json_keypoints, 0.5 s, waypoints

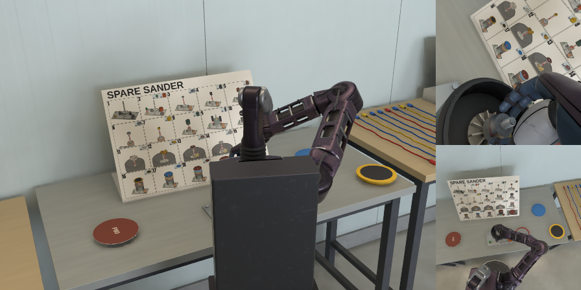R 437 -10 151, 0 -1 -100, 70 72 0, 31, tips 12 18 105, 20 61 105, 5 61 105, -8 34 55, -18 33 50. Base. Camera -1098 161 952, 91 -6 -42, -8 -100 -4
{"arm": {"points": [436.3, -9.6, 271.3, 419.1, -28.5, 151.4, 454.3, 7.9, 151.3], "thumb": [12.4, 17.6, 104.5], "index": [20.1, 60.6, 105.2], "middle": [5.0, 61.0, 104.9], "ring": [-8.5, 33.9, 55.2], "little": [-17.8, 33.4, 49.6]}, "base": [0.0, 0.0, 0.000]}

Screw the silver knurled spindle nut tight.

{"arm": {"points": [436.3, -11.0, 271.7, 420.9, -30.4, 151.5, 453.2, 9.2, 151.8], "thumb": [12.2, 17.2, 104.3], "index": [20.1, 60.5, 105.3], "middle": [5.0, 61.0, 105.0], "ring": [-8.5, 33.4, 54.5], "little": [-17.9, 32.6, 50.3]}, "base": [-0.1, -0.1, 0.000]}
